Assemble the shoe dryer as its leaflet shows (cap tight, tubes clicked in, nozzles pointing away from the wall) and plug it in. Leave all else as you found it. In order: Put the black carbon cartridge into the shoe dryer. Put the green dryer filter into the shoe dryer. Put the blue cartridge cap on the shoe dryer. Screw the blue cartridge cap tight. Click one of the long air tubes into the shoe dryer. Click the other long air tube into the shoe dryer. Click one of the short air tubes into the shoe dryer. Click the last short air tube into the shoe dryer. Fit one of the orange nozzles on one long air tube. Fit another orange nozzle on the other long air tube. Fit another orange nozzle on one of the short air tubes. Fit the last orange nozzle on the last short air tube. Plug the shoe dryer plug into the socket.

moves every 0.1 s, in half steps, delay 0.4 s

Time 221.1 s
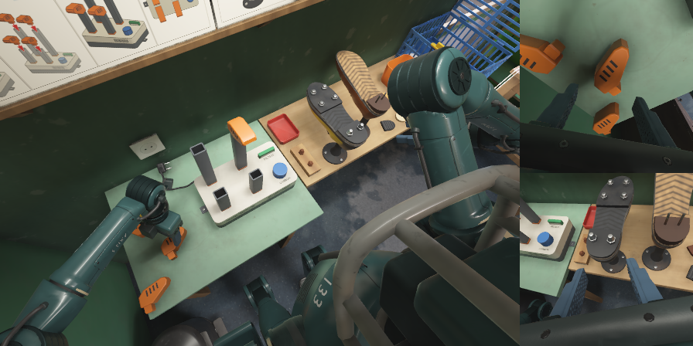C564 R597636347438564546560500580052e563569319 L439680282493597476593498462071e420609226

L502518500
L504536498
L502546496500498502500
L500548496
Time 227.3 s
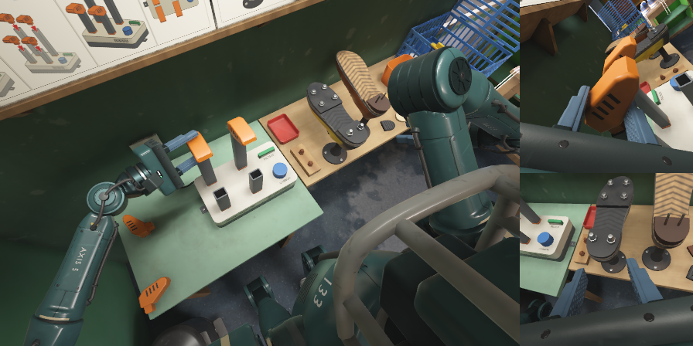C564 R597636347438564546560500580052e563569319 L468624326570513570531583453044e420623215

L502510498
L502510498
L500512498
L500514498
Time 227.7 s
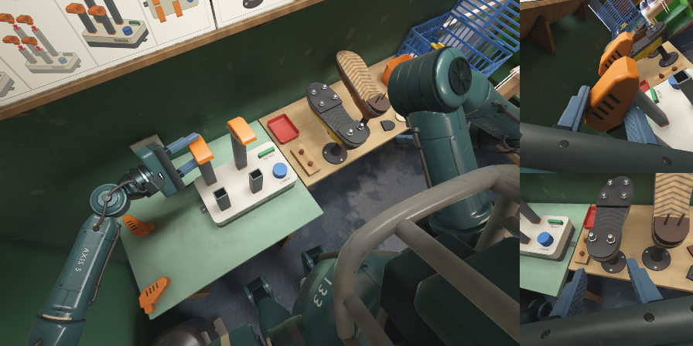C564 R597636347438564546560500580052e563569319 L468627326570513570531583453044e420624215

L500500500500500500500
hold
L500500500498500500500
hold
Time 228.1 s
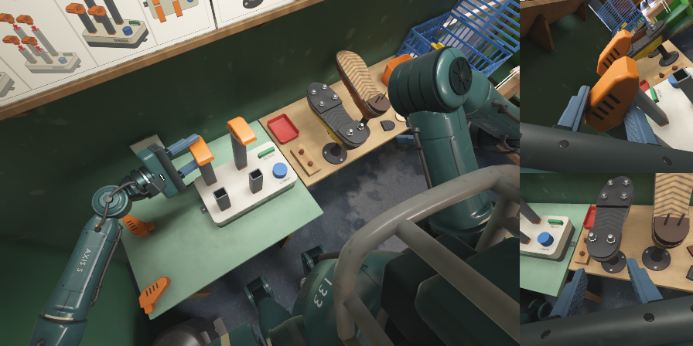C564 R597636347438564546560500580052e563569319 L468628326570512570531583454044e420625214

hold
hold
L500500498500500500519
hold
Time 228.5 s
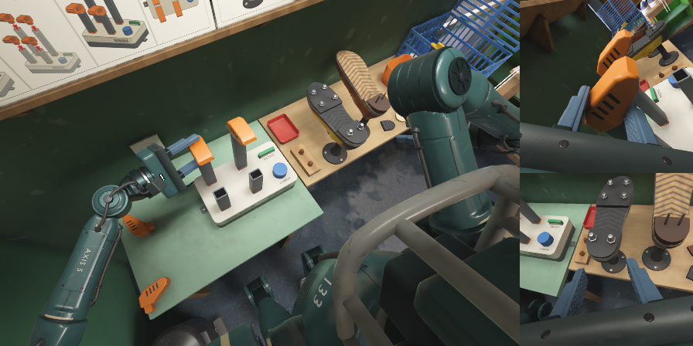C564 R597636347438564546560500580052e563569319 L468628326570513570531583454044e420625214

hold
L500500500
L500500498
L486498485
L466494468
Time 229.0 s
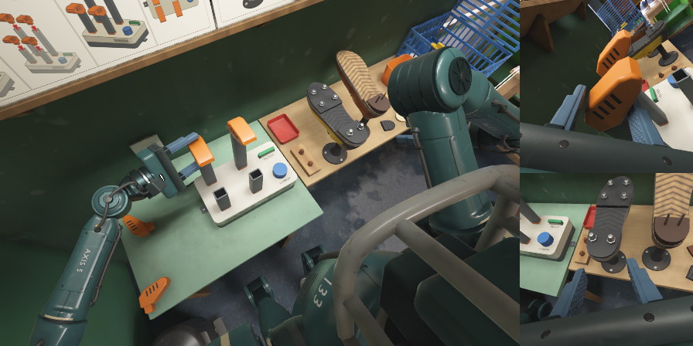C564 R597636347438564546560500580052e563569319 L468628326570513570531583454062e420625214

L452498451494500501500
L449504439484498504509
L457522439464498506500
L469540439447496508500
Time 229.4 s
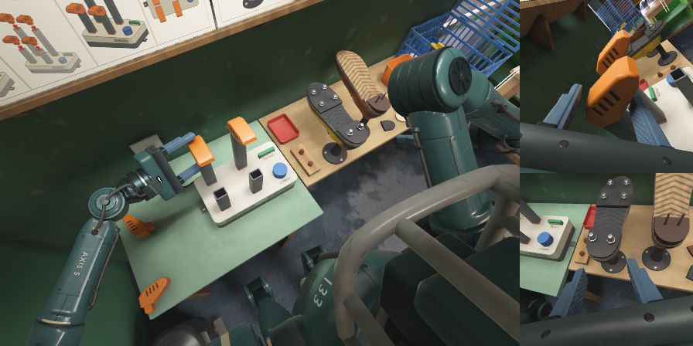C564 R597636347438564546560500580052e563569319 L466628324570513570531583454063e420625213

L477550442437494511500
L479552444437492513500
L477550444437488515500
L477548442440484517500
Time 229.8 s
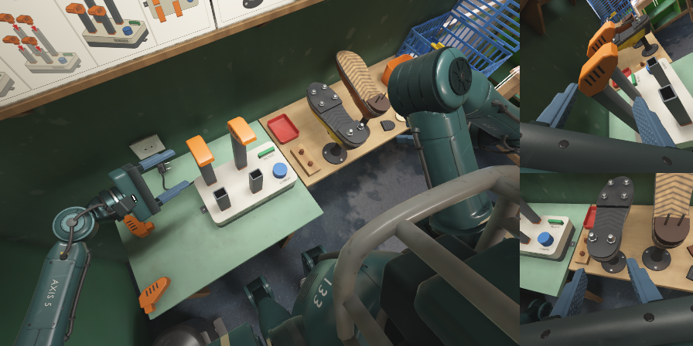C564 R597636347438564546560500580052e563569319 L455632309568533566529570435072e421619199

L477548442442482519500
L477548442442480521500
L477546440444478525500
L477544440447476526500
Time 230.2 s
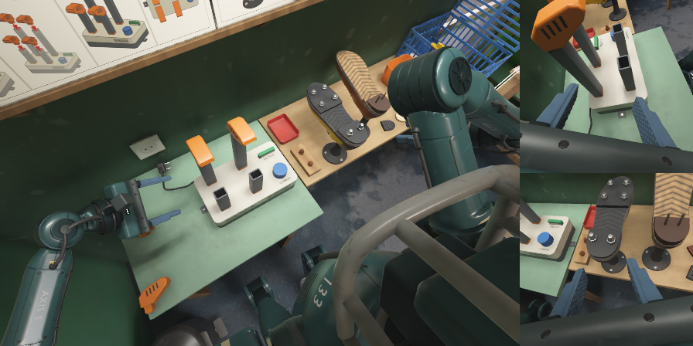C564 R597636347438564546560500580052e563569319 L451643297558566547530537412072e421616197

L475542440449474528500
L475542440451472532500
L475540440454472534500
L475538440456472535500
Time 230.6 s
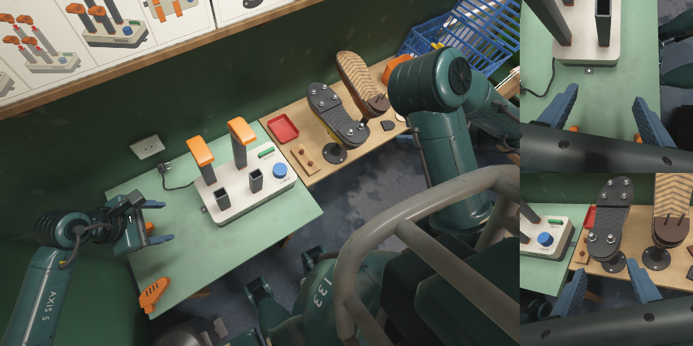C564 R597636347438564546560500580052e563569319 L447652285542587525539508408072e421615198

L473538441458470539500e494498519
L473538443463470543500e496498521
L473536443465472546500
L475536442467474546500
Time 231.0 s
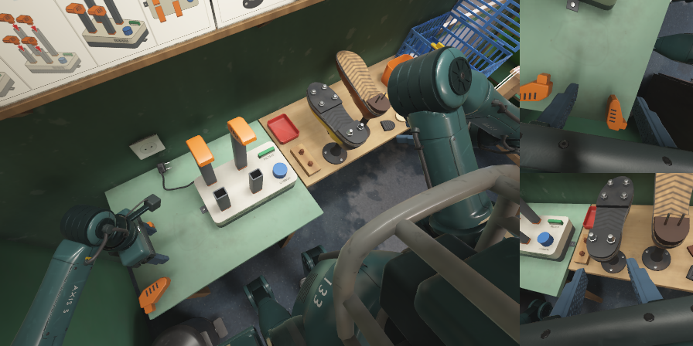C564 R597636347438564546560500580052e563569319 L441661272517598497558487420072e420615200

L476542446473476541500
L478550450478480537500
L484548466484488522500
L492542483
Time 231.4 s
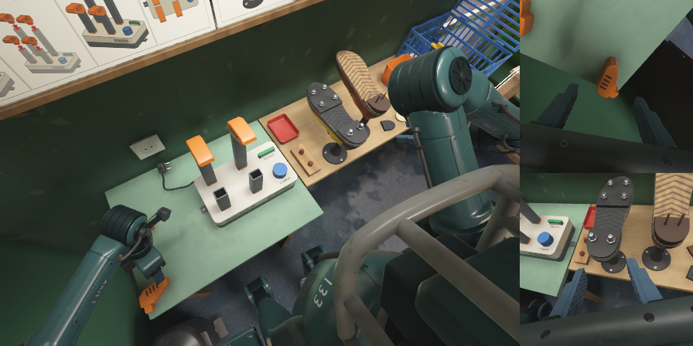C564 R597636347438564546560500580052e563569319 L435671257485593466580491440072e420616206

L497526492
hold
hold
hold
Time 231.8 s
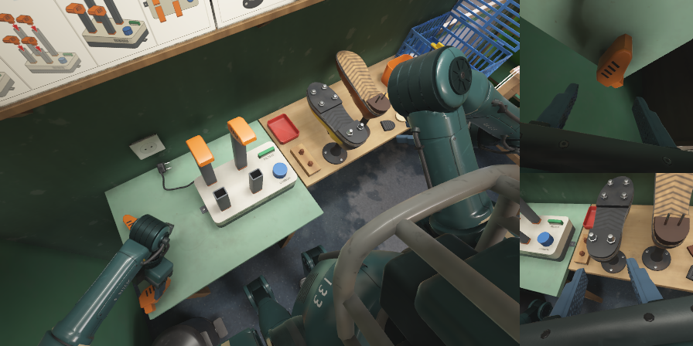C564 R597636347438564546560500580052e563569319 L432680250474585453586499449072e420619207

L498518496500500502500
L497536490500498502500
L495546489
L495546489
L497542488
